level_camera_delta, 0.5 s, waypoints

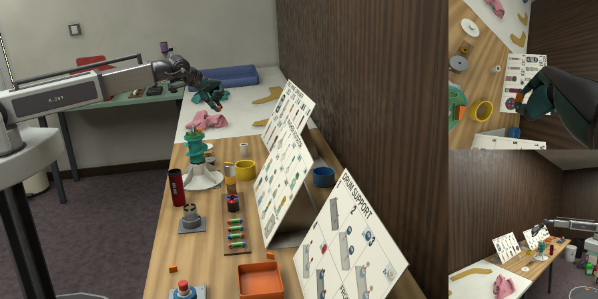R -77 512 1723, 42 89 -19, 42 0 91, 1, tips 15 33 122, 15 65 123, 7 33 74, -8 29 67, -18 30 60. Base. Camera 1555, -4 37 93, 99 10 0

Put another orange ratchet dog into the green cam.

R440484464500585499499t501507498i501494499m500500500r500500498l501500502 B500500500
